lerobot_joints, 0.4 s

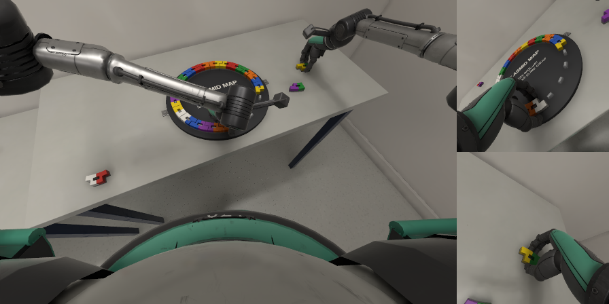R joints 88 42 -101 56 81 -38 23, 691 -339 18, 1 1 -100, 100 -2 1, 25, tips 15 28 124, 23 68 125, 7 67 125, -10 41 58, -21 40 53. L joints 97 17 -110 116 48 -89 119, 408 -18 28, 0 1 -100, -97 -23 -1, 40, tips 15 -19 124, 24 -75 126, 7 -74 125, -10 -40 65, -22 -39 59. Torso joints 274. Base. Head -2 58. Camera 107 -3 447, 44 -2 -90, -4 -100 0
{"right_j1.pos": 88.3, "right_j2.pos": 42.4, "right_j3.pos": -100.9, "right_j4.pos": 55.8, "right_j5.pos": 80.8, "right_j6.pos": -38.0, "right_j7.pos": 22.6, "right_grip.pos": 26, "right_thumb_x.pos": 15.2, "right_thumb_y.pos": 27.9, "right_thumb_z.pos": 124.0, "right_index_x.pos": 23.4, "right_index_y.pos": 67.6, "right_index_z.pos": 124.9, "right_middle_x.pos": 6.5, "right_middle_y.pos": 67.4, "right_middle_z.pos": 124.8, "right_ring_x.pos": -9.6, "right_ring_y.pos": 41.0, "right_ring_z.pos": 57.7, "right_little_x.pos": -21.2, "right_little_y.pos": 40.0, "right_little_z.pos": 52.6, "left_j1.pos": 96.5, "left_j2.pos": 17.3, "left_j3.pos": -110.2, "left_j4.pos": 115.7, "left_j5.pos": 48.4, "left_j6.pos": -89.0, "left_j7.pos": 118.7, "left_grip.pos": 42, "left_thumb_x.pos": 15.0, "left_thumb_y.pos": -19.0, "left_thumb_z.pos": 124.4, "left_index_x.pos": 24.2, "left_index_y.pos": -74.6, "left_index_z.pos": 125.8, "left_middle_x.pos": 6.7, "left_middle_y.pos": -74.4, "left_middle_z.pos": 125.1, "left_ring_x.pos": -9.7, "left_ring_y.pos": -40.2, "left_ring_z.pos": 65.3, "left_little_x.pos": -21.7, "left_little_y.pos": -39.2, "left_little_z.pos": 58.9, "t1.pos": 273.8, "forward.pos": 0.0, "left.pos": 0.0, "turn_left.pos": 0.0, "pan.pos": -2.5, "tilt.pos": 58.3}

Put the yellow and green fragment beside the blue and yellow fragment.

{"right_j1.pos": 93.1, "right_j2.pos": 44.3, "right_j3.pos": -103.9, "right_j4.pos": 61.0, "right_j5.pos": 78.8, "right_j6.pos": -40.8, "right_j7.pos": 29.0, "right_grip.pos": 10, "right_thumb_x.pos": 16.5, "right_thumb_y.pos": 48.5, "right_thumb_z.pos": 117.8, "right_index_x.pos": 22.2, "right_index_y.pos": 56.8, "right_index_z.pos": 122.1, "right_middle_x.pos": 6.3, "right_middle_y.pos": 57.4, "right_middle_z.pos": 120.8, "right_ring_x.pos": -10.6, "right_ring_y.pos": 42.3, "right_ring_z.pos": 56.2, "right_little_x.pos": -20.9, "right_little_y.pos": 40.6, "right_little_z.pos": 51.7, "left_j1.pos": 99.8, "left_j2.pos": 19.9, "left_j3.pos": -108.3, "left_j4.pos": 119.2, "left_j5.pos": 51.0, "left_j6.pos": -89.0, "left_j7.pos": 115.8, "left_grip.pos": 49, "left_thumb_x.pos": 15.0, "left_thumb_y.pos": -16.6, "left_thumb_z.pos": 124.4, "left_index_x.pos": 23.2, "left_index_y.pos": -77.1, "left_index_z.pos": 124.8, "left_middle_x.pos": 6.7, "left_middle_y.pos": -77.9, "left_middle_z.pos": 125.1, "left_ring_x.pos": -9.8, "left_ring_y.pos": -40.4, "left_ring_z.pos": 64.9, "left_little_x.pos": -21.5, "left_little_y.pos": -39.2, "left_little_z.pos": 59.0, "t1.pos": 274.6, "forward.pos": -0.1, "left.pos": 0.1, "turn_left.pos": 0.0, "pan.pos": -2.5, "tilt.pos": 58.2}
